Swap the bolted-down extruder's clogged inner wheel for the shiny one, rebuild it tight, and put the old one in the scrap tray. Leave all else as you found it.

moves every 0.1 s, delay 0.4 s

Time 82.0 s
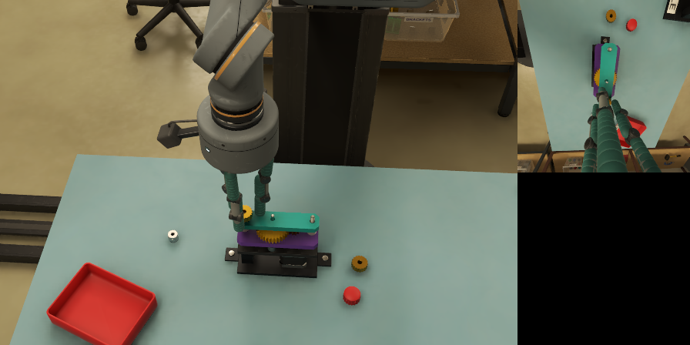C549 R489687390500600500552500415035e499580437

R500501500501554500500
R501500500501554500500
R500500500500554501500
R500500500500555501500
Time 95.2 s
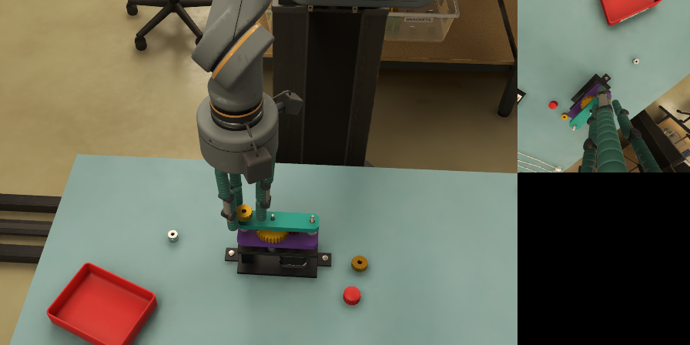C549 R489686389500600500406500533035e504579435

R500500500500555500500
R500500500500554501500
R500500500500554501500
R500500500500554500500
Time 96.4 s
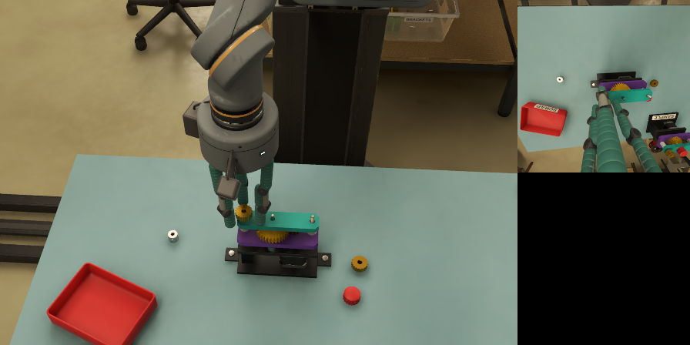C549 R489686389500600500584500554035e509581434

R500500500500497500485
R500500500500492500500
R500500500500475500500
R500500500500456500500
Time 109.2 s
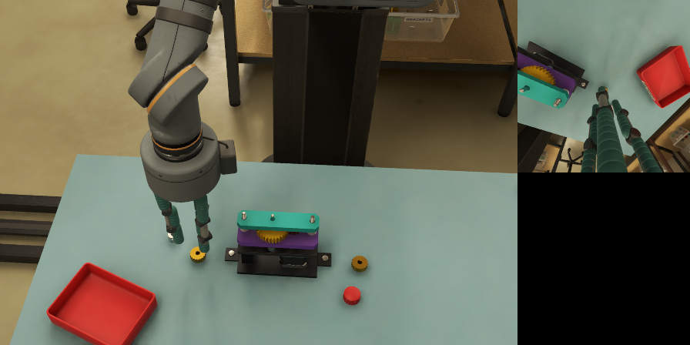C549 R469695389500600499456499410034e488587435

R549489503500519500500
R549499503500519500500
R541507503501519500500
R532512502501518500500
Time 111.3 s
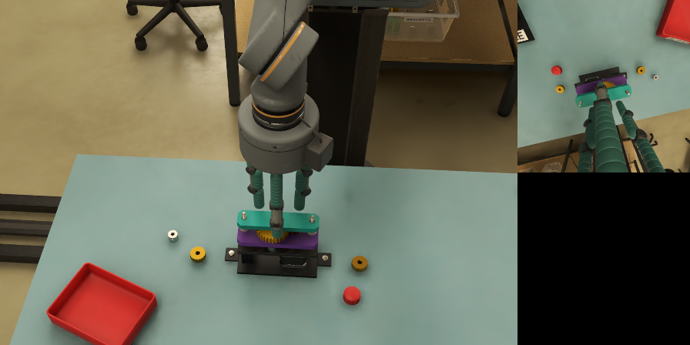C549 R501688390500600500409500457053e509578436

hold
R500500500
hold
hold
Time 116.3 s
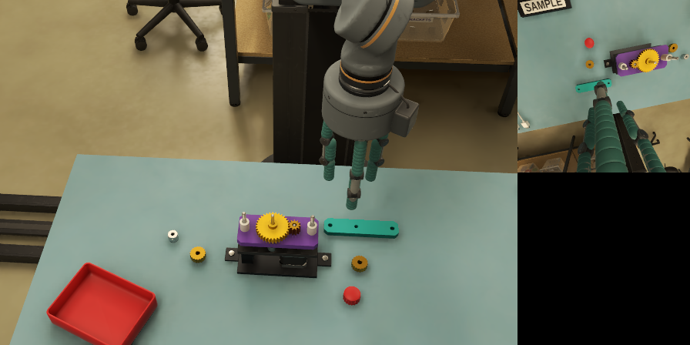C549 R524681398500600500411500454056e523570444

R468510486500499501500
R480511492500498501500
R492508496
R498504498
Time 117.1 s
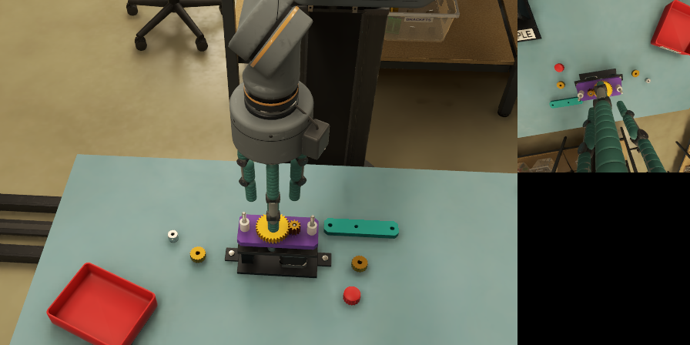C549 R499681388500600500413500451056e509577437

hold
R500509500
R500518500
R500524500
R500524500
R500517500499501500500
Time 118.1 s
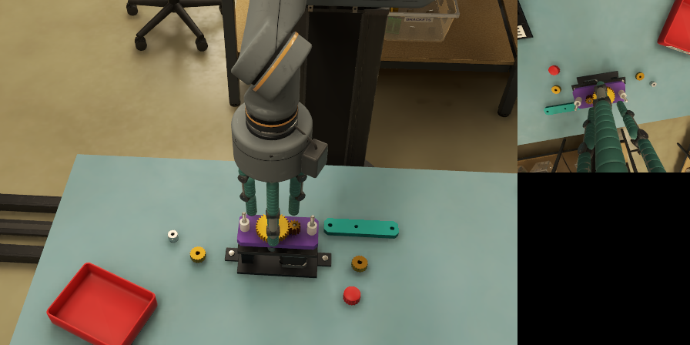C549 R499691388500600501413500451056e508580433

hold
hold
hold
hold
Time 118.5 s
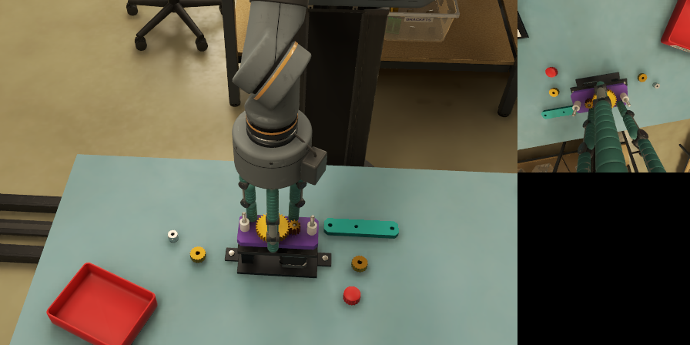C549 R499693388500600500413500451054e508581432

R500500500500500500494
hold
hold
R500493500
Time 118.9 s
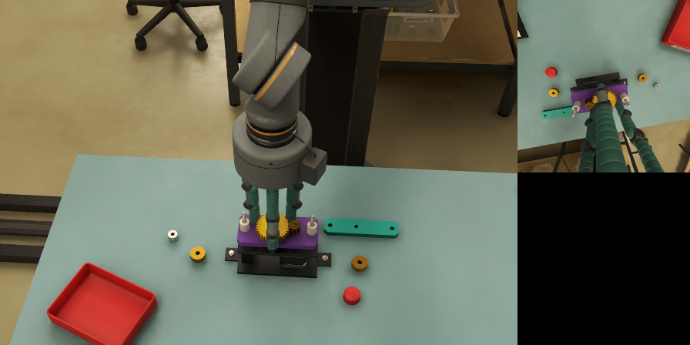C549 R499694388500600500413500451046e508581432

R500485500
R500478500
R500474500
R500472500
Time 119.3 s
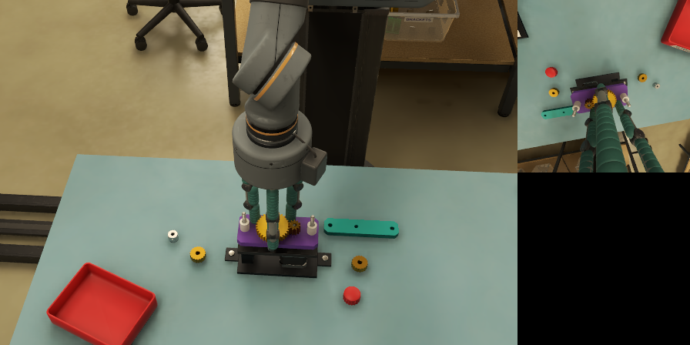C549 R499693388500600500413500451046e508581432

R499474502
R492480507
R482488514
R471499524
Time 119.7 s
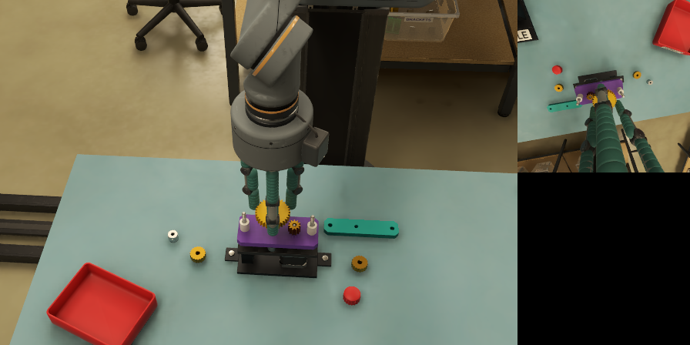C549 R499682388500600499413500451046e509576438

R464510530
R463521531
R466530529
R472538524
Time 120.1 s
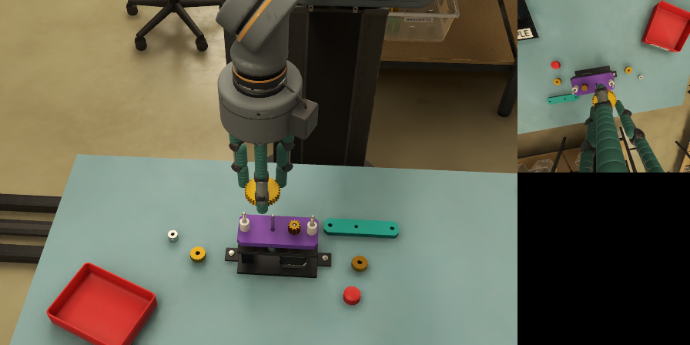C549 R492676395500600499413499451046e505572444

R479544518
R487547511
R495546505500499500500
R499537501
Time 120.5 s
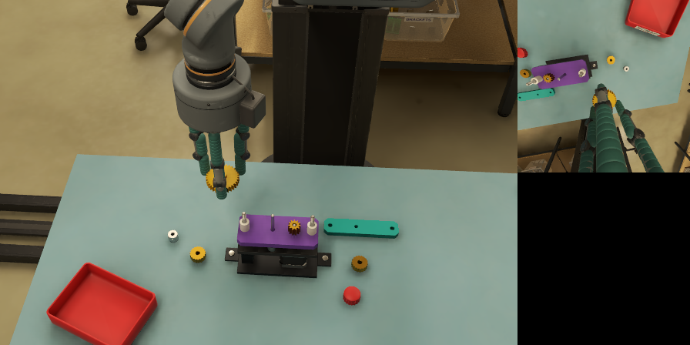C549 R478689407500600500413500451046e494574446

R500527500
R500516500
R500508500
R500503500
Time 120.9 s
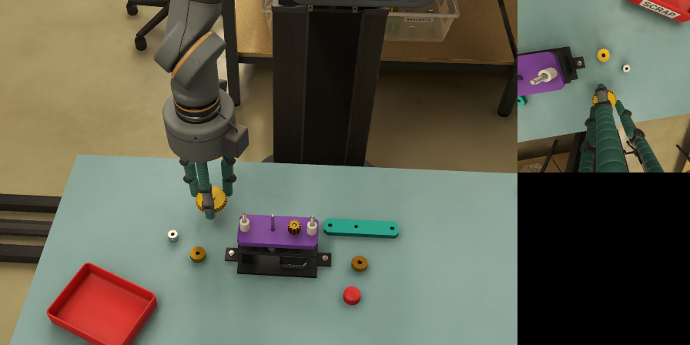C549 R474708410501600500413501451046e487584438

hold
hold
R500501500500500500510
R500501500500500500509
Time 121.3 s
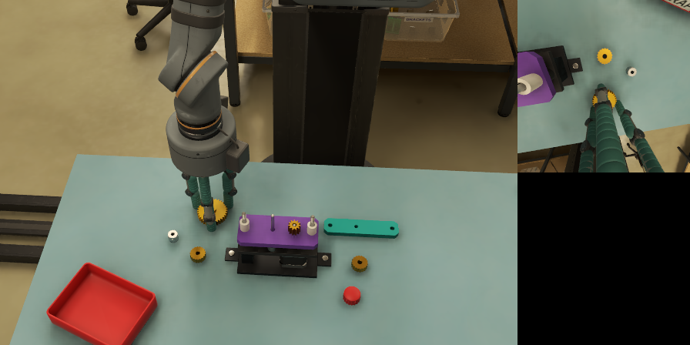C549 R474713410500600500413500451046e486587436

hold
hold
R500497500
R501491500
R501480500500502500500
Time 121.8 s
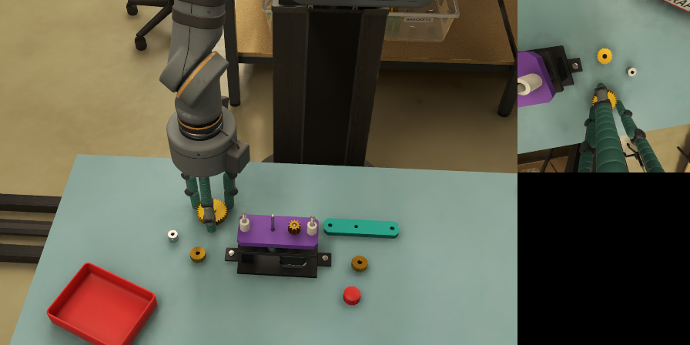C549 R474713410500600500413500451055e486587436

R500468500500505500500
R503459498500507500468
R509455495500508500500
R517455490501508500500
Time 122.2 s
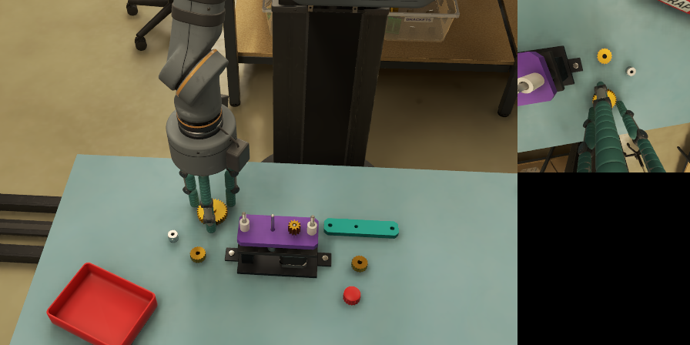C549 R474710410500600500413500451055e487584438

R526459485501508500500
R534465481501508500500
R539473478501508500500
R543481475500508500500
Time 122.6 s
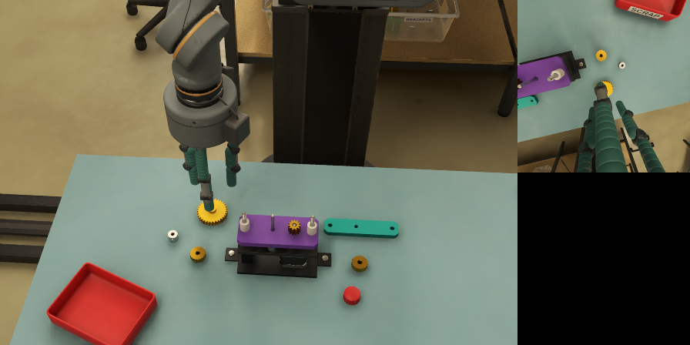C549 R477692409500600499408499461046e494574446

R545489474500508500500
R544496475500508499500
R542502477500508499500
R533508482500508500500
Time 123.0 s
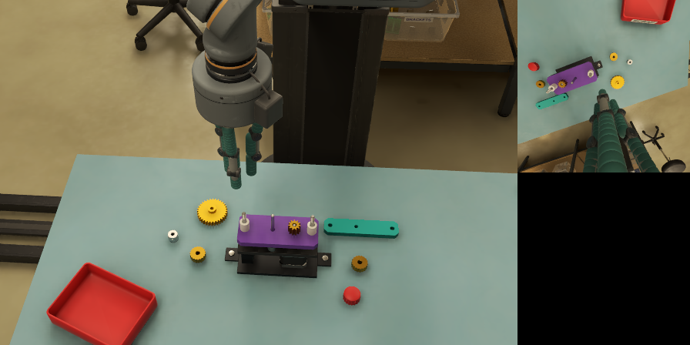C549 R491678400500600500404500472023e507570446

R521513488500507500500
R509520494499506500500
R502526498
R500528500
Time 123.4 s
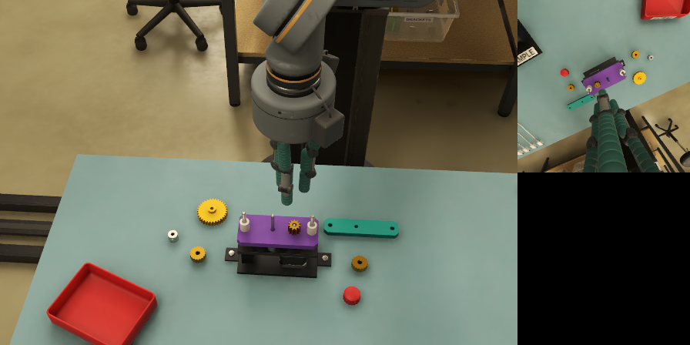C549 R508676391500600500402500483023e515573441

R500525500
R500519500
R500511500
R500504500
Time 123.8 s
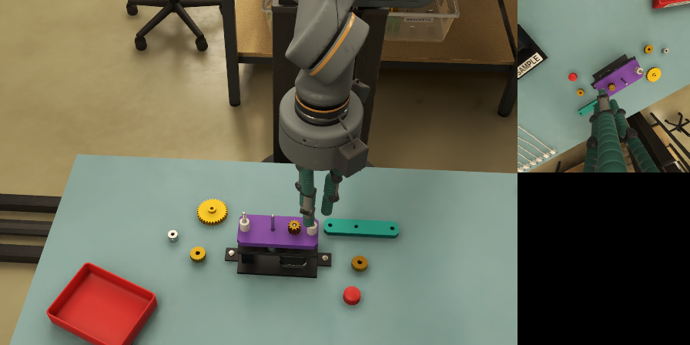C549 R514686387500600500400500491023e518578433

R500502500
R500501500500500500487
hold
hold
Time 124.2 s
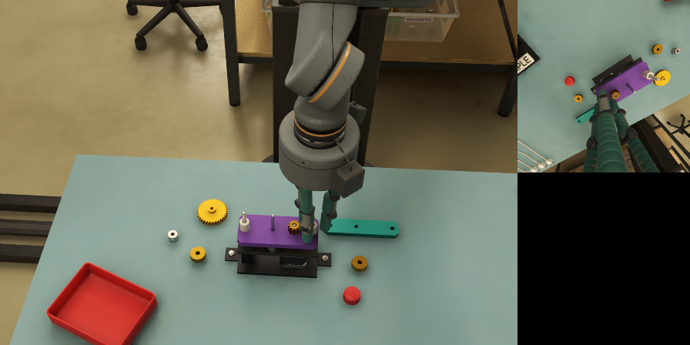C549 R514693387500600500400500491023e518581431

hold
hold
hold
R500500500500500500496
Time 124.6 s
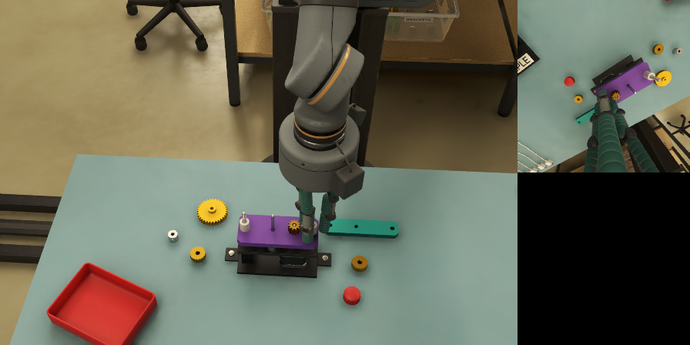C549 R514694387500600500400500491014e518581431

hold
hold
R500494500
R500486500
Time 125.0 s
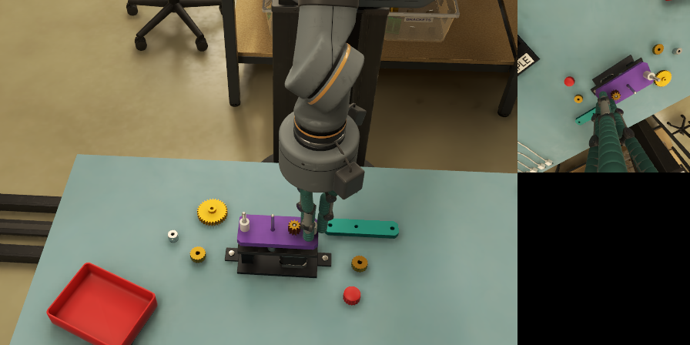C549 R514694387500600500400500491013e518581431

R500478501
R500474501
R500473500
R502474500
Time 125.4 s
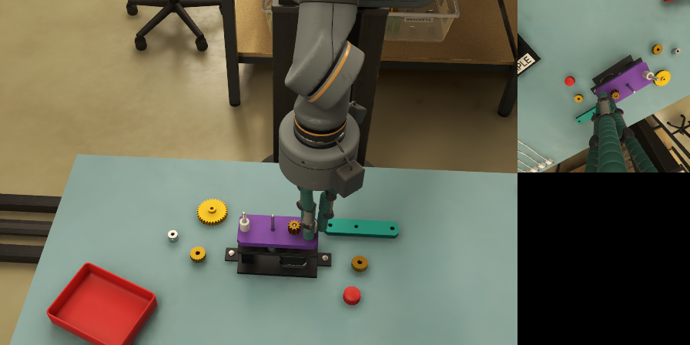C549 R514691387500600500400500491013e518579432

R509480500
R519489499
R533502499
R543513499
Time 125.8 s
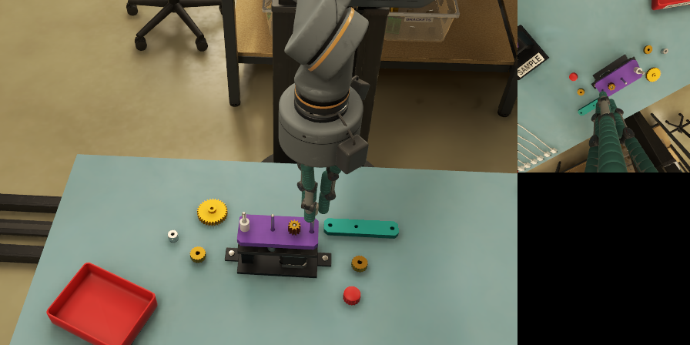C549 R514681387500600499400500491013e518576436

R546523499
R543530499
R537538500
R529543500
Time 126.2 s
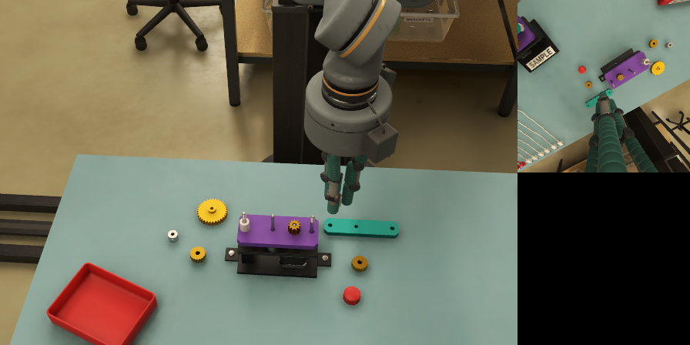C549 R527679387500600500400500491013e526574437

R517545500
R508545500
R502536500
R499526500
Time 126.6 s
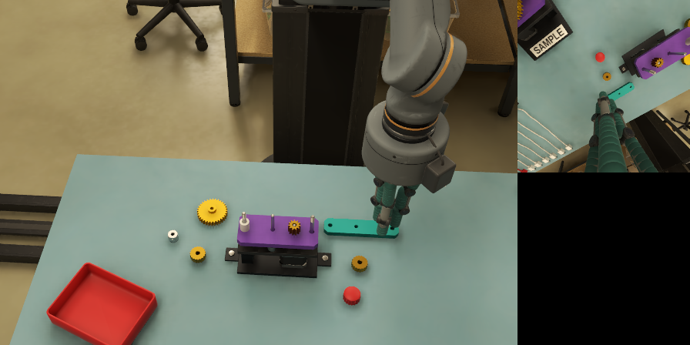C549 R543695387499600501400499491013e537582429

R499515500
R499508500
R500503500
hold
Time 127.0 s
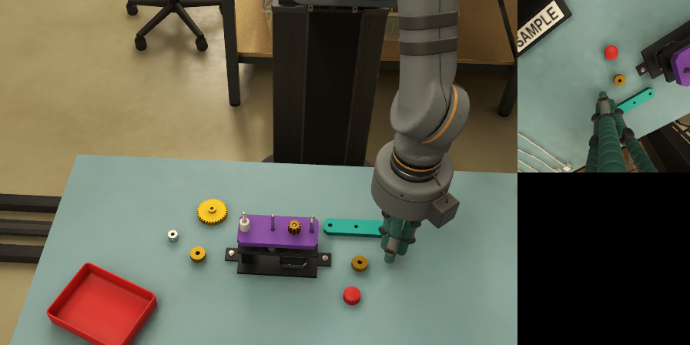C549 R545710386500600500400500491013e540589424

R500501500
hold
R500501500500500500510
hold
hold
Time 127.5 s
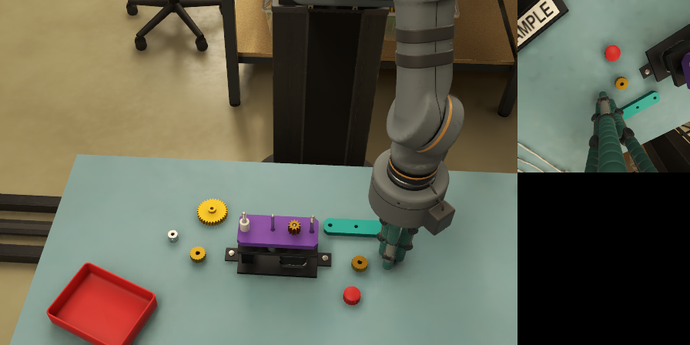C549 R545713386500600500400500491013e540592422

hold
R500498500
R500493500
R499485500500499500500
R498472500500497500500
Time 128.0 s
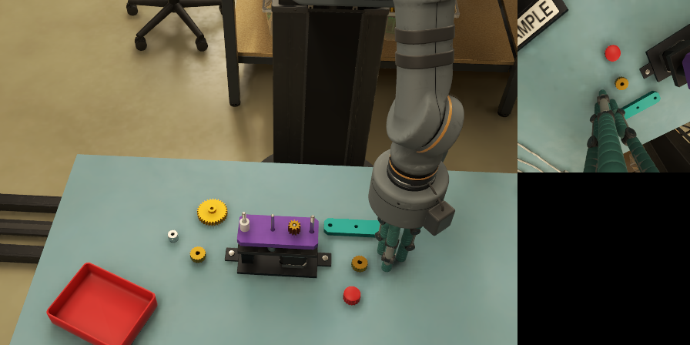C549 R545713386500600500400500491023e540592422

R495460500500496500500
R485455501500495500500
R473456502501494500500
R463460501501494500500
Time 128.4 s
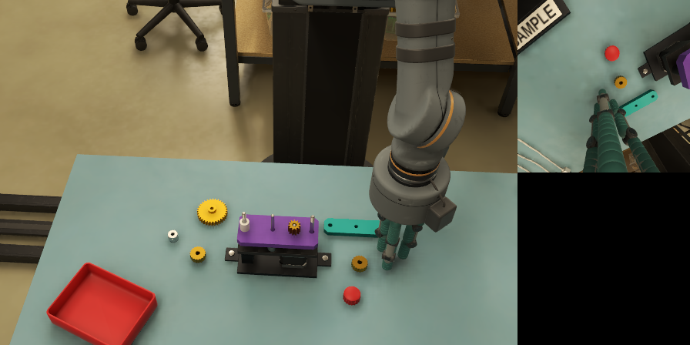C549 R545708386500600500401500490023e539588425

R456465500501494500500
R452470502501494500500
R450475502501494500500
R447480502501495500500
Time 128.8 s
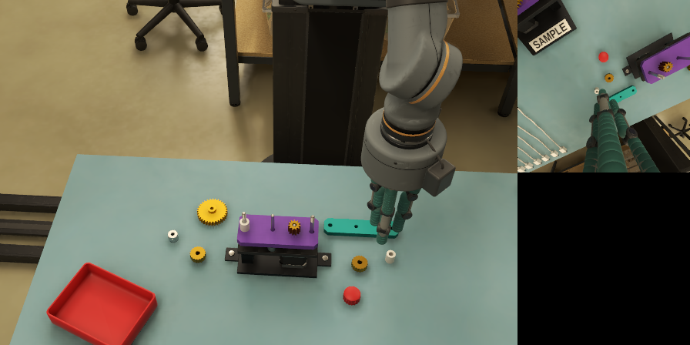C549 R537689387500600499402500482023e531577434

R446484502500495500500
R446491502500494500500
R450499502500494500500
R460512501500495501500
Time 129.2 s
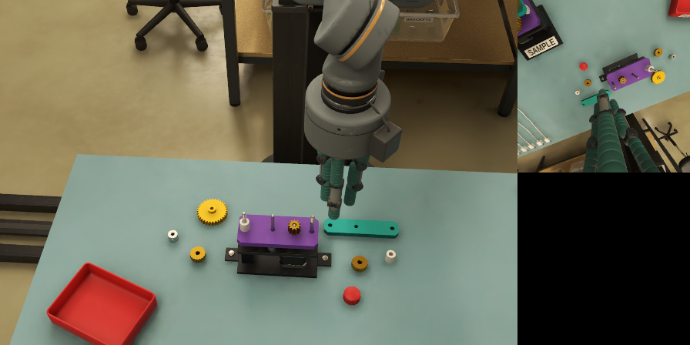C549 R516677388500600500404500473023e518573439

R474523501500495501500
R488530500500494500500
R497532500500494500500
R500530500
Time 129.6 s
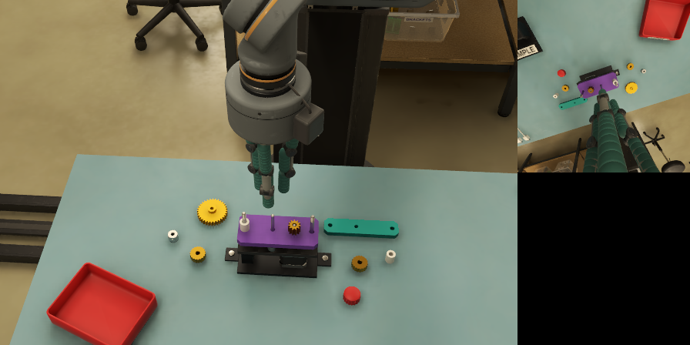C549 R493674389501600500406501465023e505575440

R501525500
R501516500
R500508501
R500503500
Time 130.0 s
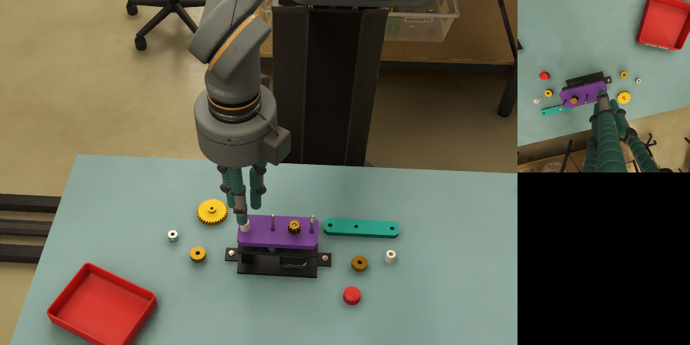C549 R489687390501600500410501457023e501581435

R500502500500501500487
R500501500500500500500
hold
hold
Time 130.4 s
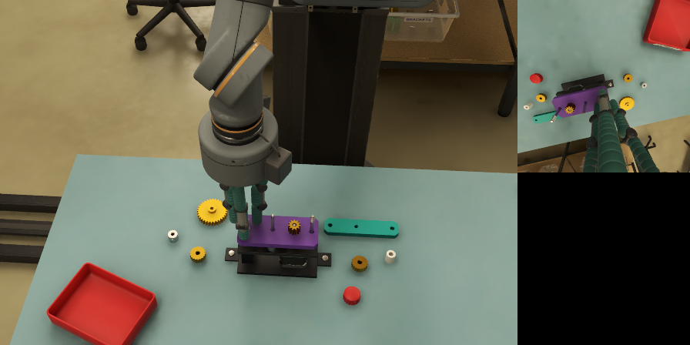C549 R489693390500600500410500457023e501583433

hold
R500500500500500500496
R500500500500500500496
R500500500500500500505
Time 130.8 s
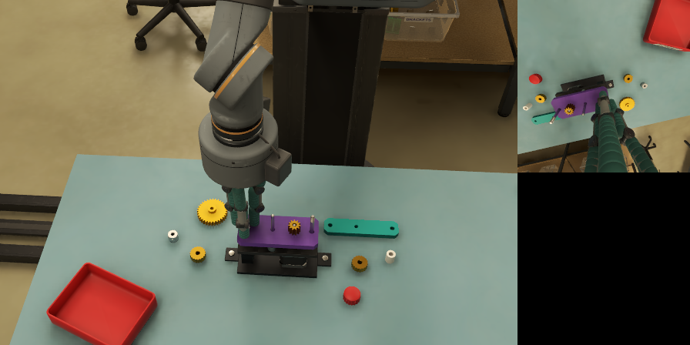C549 R489694389500600500410500457014e501583433

hold
hold
R500493500
R500484500
R500477501
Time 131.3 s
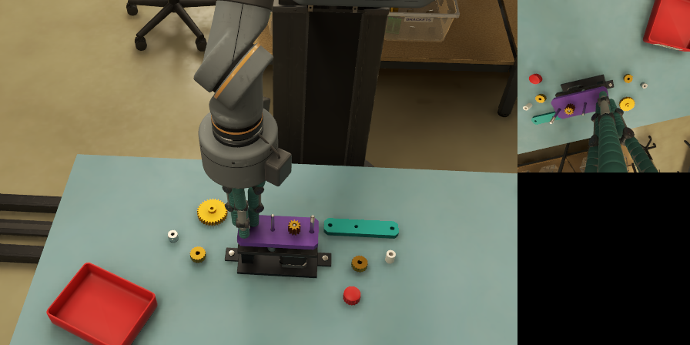C549 R489694389500600500410500457013e501583433

R500473501
R500472500
R498475502
R489483508
